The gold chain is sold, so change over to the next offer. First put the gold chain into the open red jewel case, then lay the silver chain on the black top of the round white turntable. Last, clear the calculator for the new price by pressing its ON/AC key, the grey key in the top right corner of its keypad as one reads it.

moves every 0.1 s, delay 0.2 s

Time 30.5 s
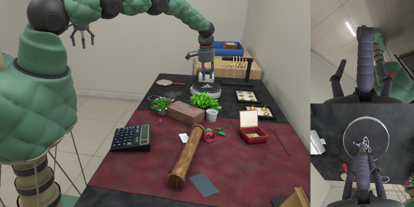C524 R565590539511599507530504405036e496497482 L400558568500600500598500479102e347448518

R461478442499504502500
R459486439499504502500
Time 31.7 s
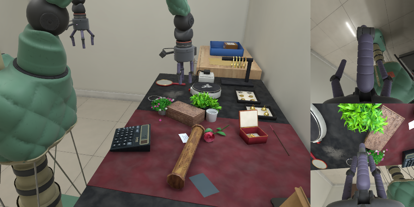C524 R528579484507600505518504402036e482448447 L400558568500600500598500479102e347448519

R457500437499504502500e483482474
R457500437499504502500e485484476
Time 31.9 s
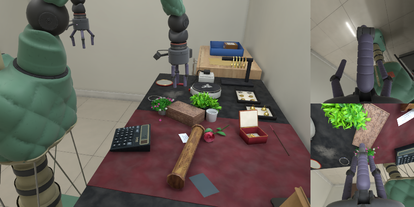C524 R521579474506600504516503401036e478445442 L400558568500600500598500479102e347448519

R458499438499504502500
R458499438499504502500
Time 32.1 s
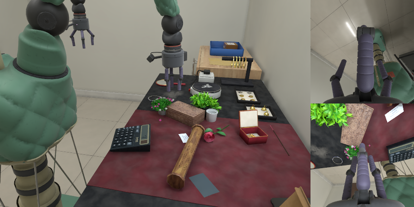C524 R514579464505600504514503401036e475442437 L400558568500600500598500479102e347448519

R458501437499504502500
R458503438498504502500 L499499499
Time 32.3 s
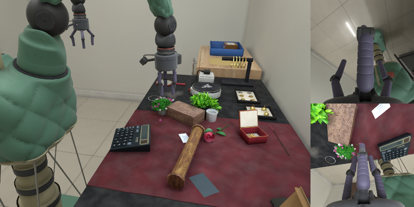C524 R507579454504600503511503401036e472439433 L400558568500600500598500479102e347448519

R461505441498504501500
R463508444498503501500
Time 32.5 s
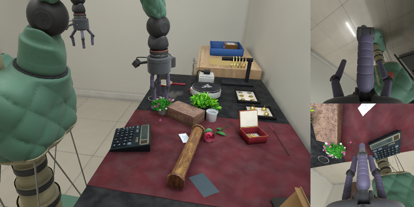C524 R500579444503600503509503400036e470436430 L400558568500600500598500479102e347448519

R469510452499503501500e506504484
R477509463e506505487
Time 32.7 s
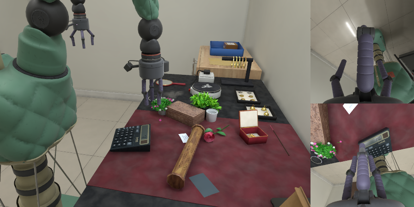C524 R493581434503600502507502400036e468435427 L400558568500600500598500479102e347448519

R484506473499502501500e497507491 Le501501500
R487505478e490507494 Le500500501
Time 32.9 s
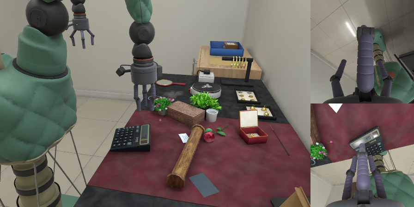C524 R488582426502600501505501400036e469436424 L400559568500600500598500479102e347448519

R488505479e487509495 Le501501500
R488506479501501500500e487509494
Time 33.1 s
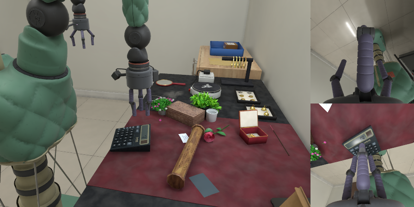C524 R485584422501600501504501400036e470437422 L400558568500600500598500479102e347448519

R488506480501501500500e489509494
R485513478500501501500e491515494
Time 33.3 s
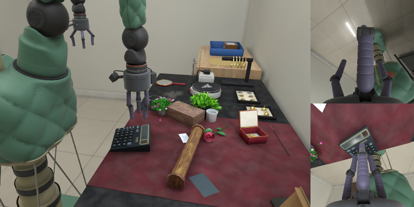C524 R483585419501600500503500400036e467438422 L400559568500600500598500479102e347448519

R482521476499501501500e490524494 Le501502500
R481531475e491533493
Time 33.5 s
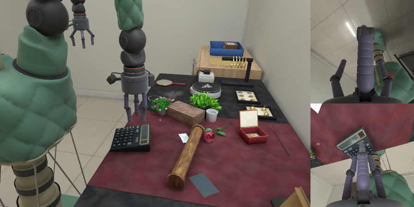C524 R481586415501600501502501400036e465439421 L400558568500600500598500479102e347448518

R485536480500501500500 Le501499502
R489536487500501500500
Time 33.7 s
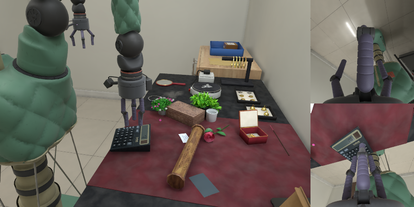C524 R479589412500600501502501400036e463442420 L400558568500600500598500479102e347448518

R494528494
R497519498
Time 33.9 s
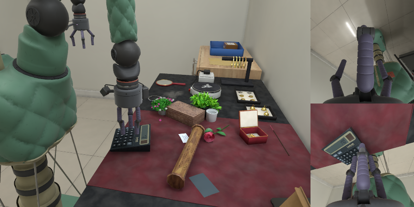C524 R476595408500600501501501400036e461449419 L400559568500600500598500479102e347449518

hold
hold
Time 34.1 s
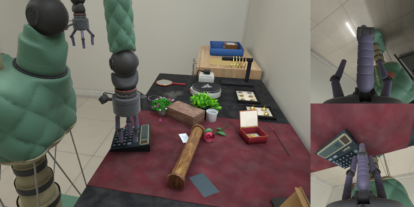C524 R475600407500600501501501400036e461454418 L400558568500600500598500479102e347448519

hold
hold
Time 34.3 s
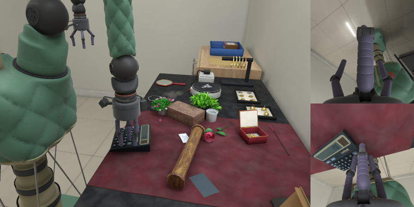C524 R475603407500600501501501400036e461456418 L400559568500600500598500479102e347448519

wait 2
R499500500
R500500500
hold
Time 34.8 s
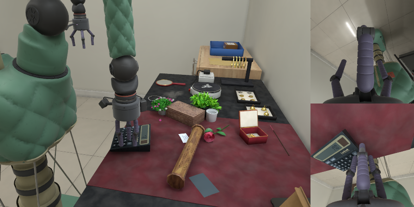C524 R475603407500600500501500400036e461457418 L400558568500600500598500479102e347448519

hold
hold
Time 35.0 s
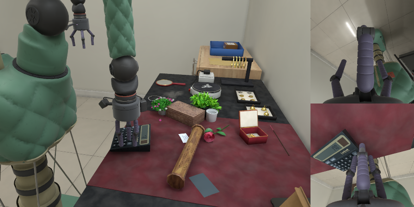C524 R475603407500600500501500400036e461457418 L400558568500600500598500479102e347448519

hold
R498503500
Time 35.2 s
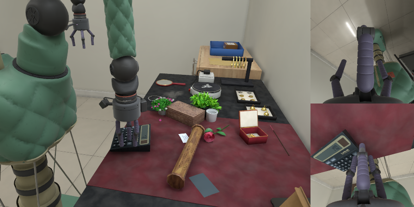C524 R476603407500600500501500400036e462457418 L400558568500600500598500479102e347448519

R498507500
R498510499
R498510499
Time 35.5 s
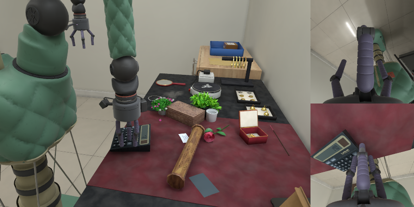C524 R476604407500600500501500400036e462457418 L400558568500600500598500479102e347448519

R499509499
R499507499
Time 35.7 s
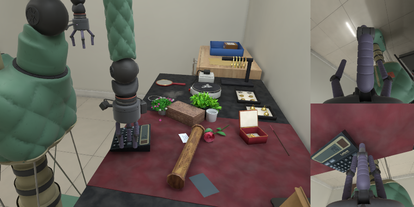C524 R475605407500600500501500400036e462459418 L400558568500600500598500479102e347448519

R499504499
R499501499500500500506
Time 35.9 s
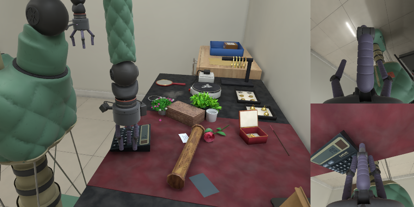C524 R475607407500600501501501400036e462461418 L400558568500600500598500479102e347448519

R499496500
R498490500499500501536
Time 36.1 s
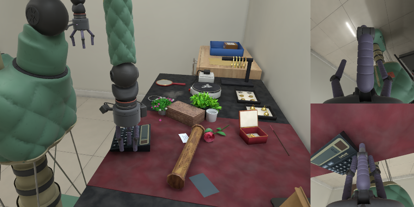C524 R475608407500600501501501400036e462461418 L400558568500600500598500479102e347448519

R499477500
R498464499499500500540
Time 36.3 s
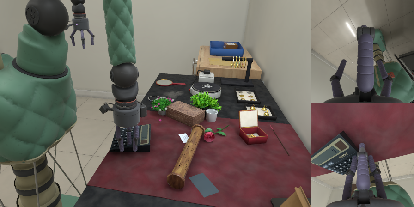C524 R475608407500600501501501400036e462461418 L400559568500600500598500479102e347448519

R499451499500500500540
R498444499500500500523
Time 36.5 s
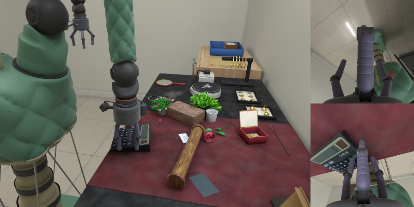C524 R475605407500600500501500400060e462459418 L400559568500600500598500479102e347448519

R498444499
R498449499
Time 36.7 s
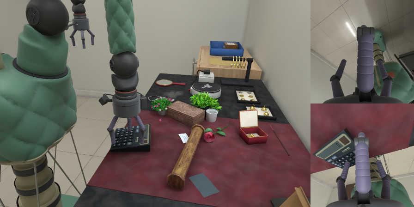C524 R475598407500600500501500400098e462452418 L400558568500600500598500479102e347448519

R498460499
R498472499
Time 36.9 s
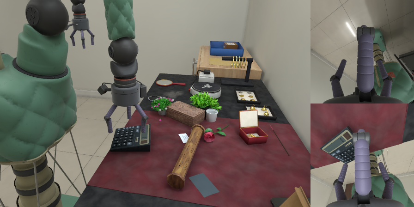C524 R475589407500600500501500400102e460443419 L400558568500600500598500479102e347448519

R498484499
hold
